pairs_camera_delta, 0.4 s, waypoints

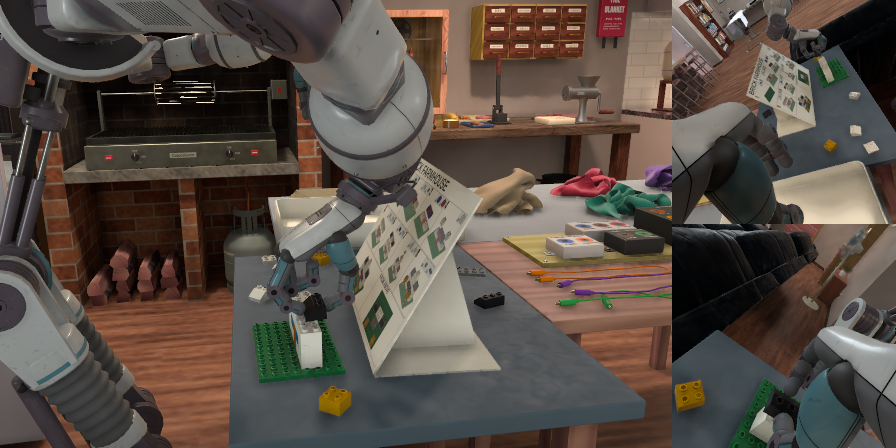R -34 129 878, 1 97 25, -98 6 -21, 13, tips 25 34 133, 26 80 136, 9 56 79. L -63 -283 1519, 1 96 26, -43 -23 87, 46, tips 21 -25 153, 33 -91 155, 9 -91 154. Base. Camera 1224, -2 -97 -26

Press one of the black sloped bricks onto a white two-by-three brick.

R: position x=-6 y=+12 z=+11 rotation rx=+0.4 ry=+0.0 rz=+0.3 grip=-13 thumb thumb_x=-1 thumb_y=+11 thumb_z=-4 index index_x=+3 index_y=-16 index_z=-9 middle middle_x=+0 middle_y=+0 middle_z=+0 | L: position x=+0 y=+0 z=+0 grip=-1 thumb thumb_x=+0 thumb_y=+0 thumb_z=+0 middle middle_x=+0 middle_y=+0 middle_z=+0 | base forward=+0 left=+0 turn_left=+0.0
